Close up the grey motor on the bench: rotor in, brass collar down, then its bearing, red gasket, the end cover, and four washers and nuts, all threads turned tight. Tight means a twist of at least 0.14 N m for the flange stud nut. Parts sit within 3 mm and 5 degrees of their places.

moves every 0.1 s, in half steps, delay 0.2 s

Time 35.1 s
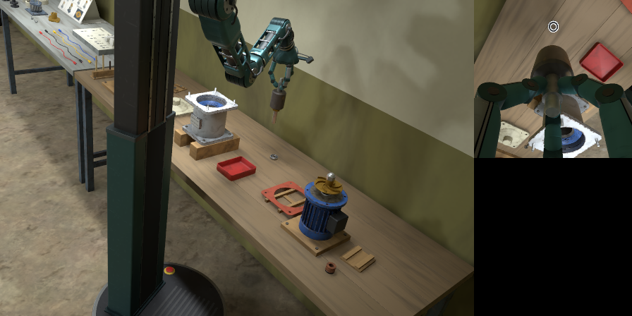C531 R562663680500600499432500427014t500484652i513507652m487507652e519632614

R501486494i463480467m542478458
Ri463480467m542478458
Ri463480467m542478458
Ri463480467m542478458
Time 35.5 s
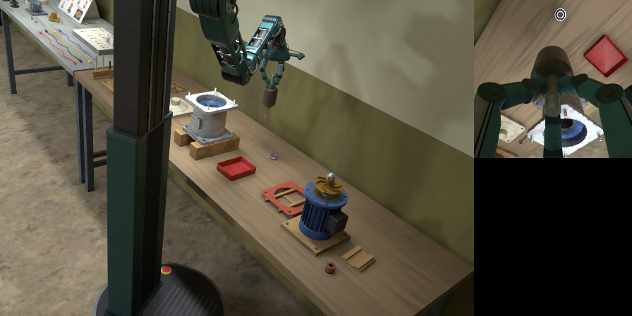C531 R557664684500600499436500424014t500484652i513507652m487507652e517632617

Ri463480467m542478458
Ri463480467m543478458
Ri463480467m543478458
Ri463480467m543478457
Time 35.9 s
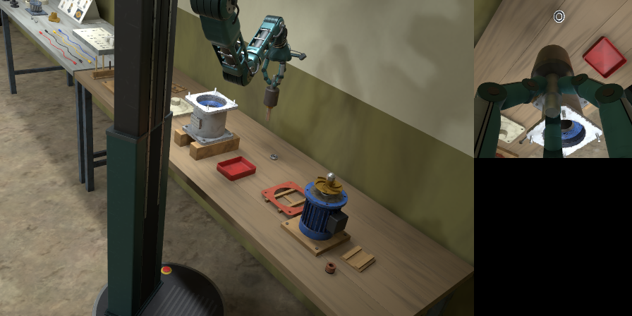C531 R558663684500600499435500424014t500484652i513507652m487507652e518632616

R499488496i463480467m543478457
R496486495i463480467m543478457
R493482498i463480467m543478457
R488474501i463480467m543478457
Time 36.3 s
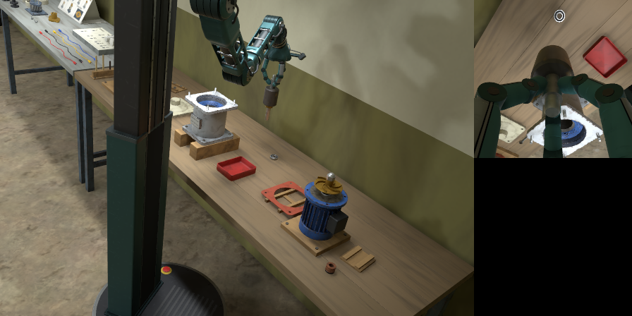C531 R557663684500600499435500424014t500484652i513507652m487507652e518632616

R481462505500498500500i463480467m543478457
R472448506499496498500i463480467m543478457
R463432508499496498500t501534476i463480467m543478457
R455420510499496498500t501534476i463480468m543478458
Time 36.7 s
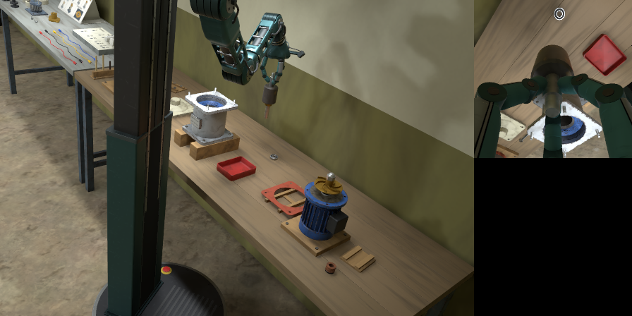C531 R555660684500600499436499423014t500484652i513507652m487507652e517631618

R449410512499494498500t501534476i463480468m543478457
R441408512499494498500t501534476i463480468m543478457
R435412510500494500500t501534476i463480467m543479457
R425422507500494500500t501534476i463480467m543479457
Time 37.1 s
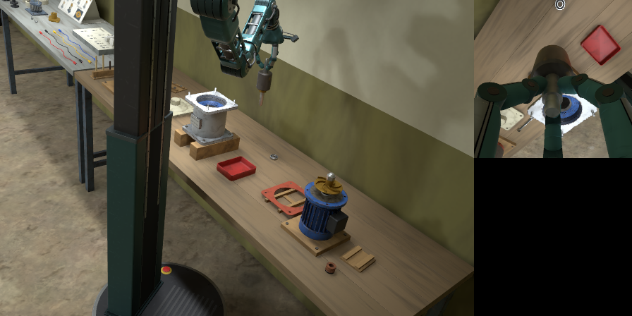C531 R547646687501600498439499421014t500484652i513507652m487507652e515627624

R414442503500492500500t501534476i463480467m543479457
R404464500500490500500t501534476i463480468m543479457
R401488496501488502500t501534476i463480468m543479457
R401504490501488502500t501534476i463480468m543479457
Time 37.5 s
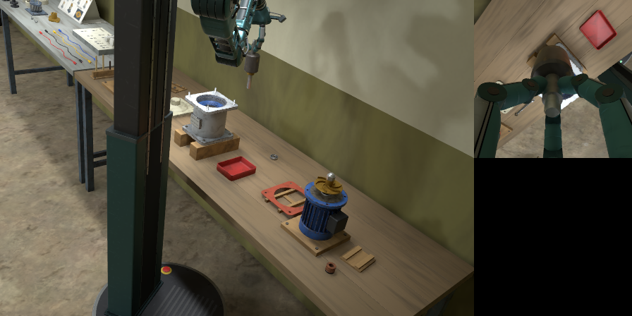C531 R533633689502600498442500419014t500484652i513507652m487507652e508622631

R411518485501490502500t501534476i463480468m543479457
R424522483501490502500t501534476i463480467m543479457
R441522482501492502500t501534476i463480467m543479457
R456518486501494502500t501534476i463480467m543479457
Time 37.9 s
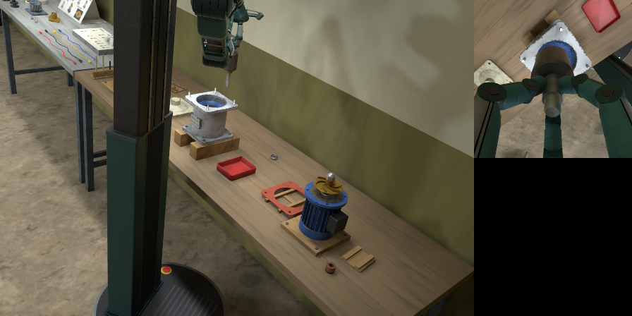C531 R510635688501600499450500414014t500484652i513507652m487507652e497626629

R471510489t501534476i463480467m543479457
R482502493501498502500t501534476i463480467m543479457
R492494496t501534476i463480467m543479457
Rt501534476i463480467m543479457
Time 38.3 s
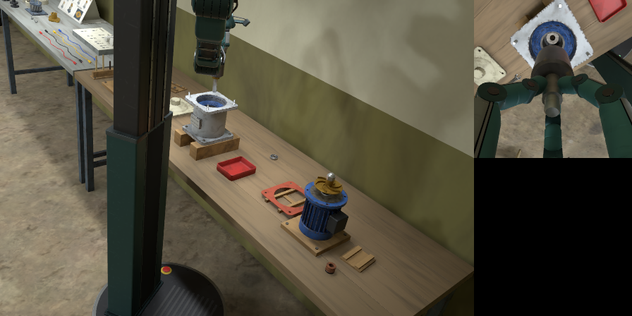C531 R500641686500600500454500411014t500484652i513507652m487507652e492631624

Rt501534476i463480467m543479457
R499488496t501534476i463480467m543479457
Rt501534476i463480467m543479457
Rt501534476i463480467m543479457
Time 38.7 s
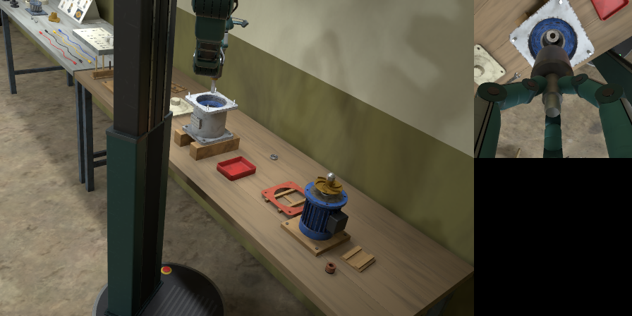C531 R499642686500600500454500411014t500484652i513507652m487507652e491631624

R499492496t501534476i463480467m543479457
R500498497t501534476i463480467m543479457
R502512496503500500500t501534476i463480467m543479457
R501526494t501534476i463480467m543479457
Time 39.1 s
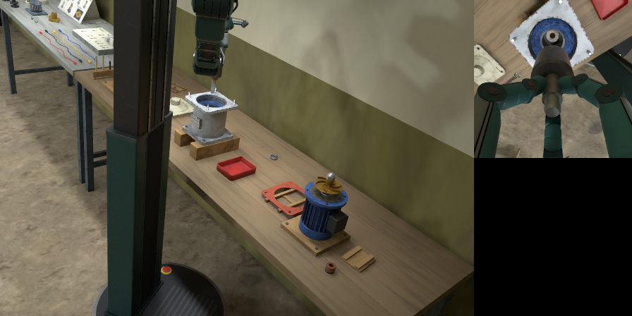C531 R499642686500600500454500411014t500484652i513507652m487507652e491631623

R501538494501500502500t501534476i463480467m543479457
R499546496t501534476i463480467m543479456
R500550497t501534476i463480467m543479456
R500550497t501534476i463480467m543479456
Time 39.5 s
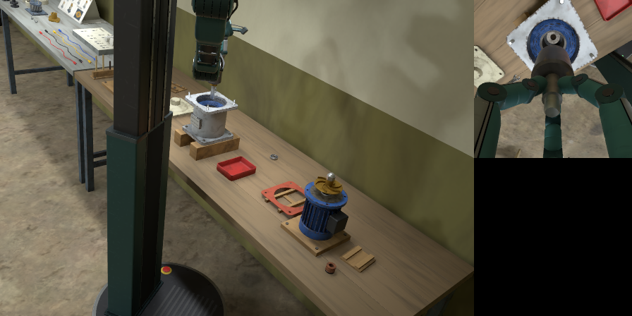C531 R499650686499600500454500411014t500484652i513507652m487507652e492635619

R500548497t501534476i463480467m543479456
R499548496t501534476i463480467m543479457
R499546496t501534476i463480467m543479456
R499540496t501534476i463480467m543479456
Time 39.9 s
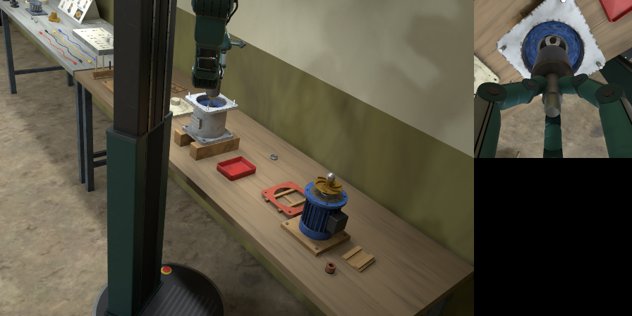C531 R499663686499600500454500411014t500484652i513507652m487507652e492639613

R499534498t501534476i463480467m543479456
R499532498t501534476i463480467m543479456
R500532497t501534476i463480467m543479456
R500532497t501534476i463480467m543479456
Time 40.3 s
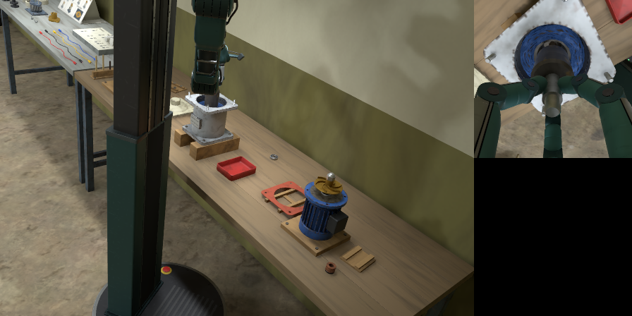C531 R499675686499600500454500411014t500484652i513507652m487507652e492642608

R499530496t501534476i463480467m543479456
R499526496t501534476i463480467m543479456
R499522498t501534476i463480467m543479456
R500516497t501534476i463480467m543479456
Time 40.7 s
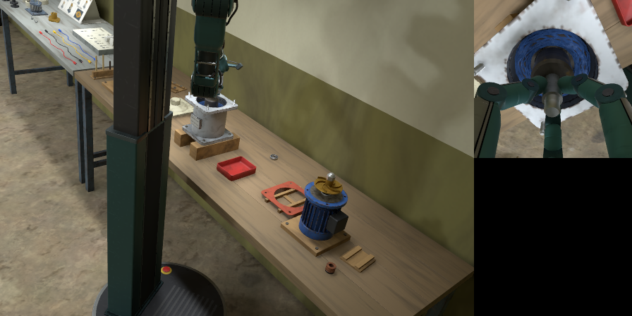C531 R499684686499600500454500411014t500484652i513507652m487507652e492643605

R500510497t501534476m543479456
R499510496t501534476m543479456
R498510497t501534476m543479456
R499510498t501534476i463480467m543479456
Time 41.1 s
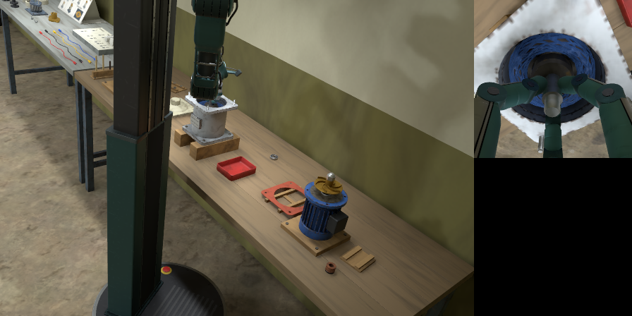C531 R499690686499600500454500411014t500484652i513507652m487507652e492644604

R500508497t501534476m543479456
R500504497t501534476i463480467m543479456
R499500498t501534476i463480467m543479456
Rt501534476i463480467m543479456
